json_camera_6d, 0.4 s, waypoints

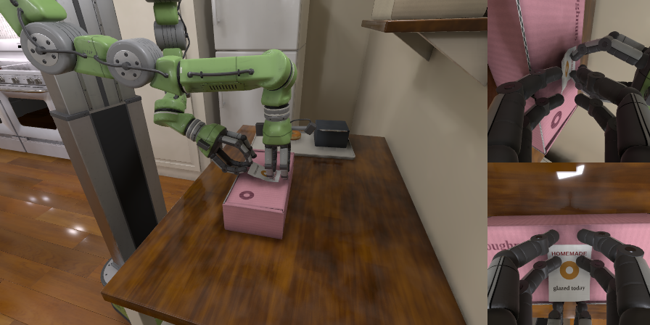R 94 23 662, 10 87 48, -25 49 -84, 20, tips 19 -18 147, 18 18 146, -18 17 146, -18 -17 147. L 9 -2 674, 85 53 -3, 43 -72 -55, 15, tips 19 16 147, 18 -15 146, -18 -13 145, -18 16 146. Base. Camera 444, -3 -87 -49
{"right": {"position": [0.094, 0.023, 0.662], "rotation": [0.964, 0.033, -0.264, -0.246, 0.485, -0.839], "gripper": 0.020, "thumb": [0.019, -0.018, 0.147], "index": [0.018, 0.018, 0.146], "middle": [-0.018, 0.017, 0.146], "ring": [-0.018, -0.017, 0.147]}, "left": {"position": [0.009, -0.002, 0.674], "rotation": [0.309, -0.450, 0.837, 0.426, -0.722, -0.546], "gripper": 0.015, "thumb": [0.019, 0.016, 0.147], "index": [0.018, -0.015, 0.146], "middle": [-0.018, -0.013, 0.145], "ring": [-0.018, 0.016, 0.146]}, "base": [0.000, 0.000, 0.000]}

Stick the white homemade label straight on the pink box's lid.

{"right": {"position": [0.092, 0.035, 0.669], "rotation": [0.963, 0.029, -0.270, -0.249, 0.487, -0.837], "gripper": 0.020, "thumb": [0.019, -0.019, 0.147], "index": [0.018, 0.017, 0.146], "middle": [-0.018, 0.025, 0.149], "ring": [-0.018, -0.027, 0.150]}, "left": {"position": [-0.009, -0.004, 0.678], "rotation": [0.314, -0.449, 0.837, 0.430, -0.719, -0.547], "gripper": 0.016, "thumb": [0.019, 0.016, 0.147], "index": [0.018, -0.016, 0.147], "middle": [-0.018, -0.015, 0.146], "ring": [-0.018, 0.016, 0.146]}, "base": [0.000, 0.000, 0.000]}
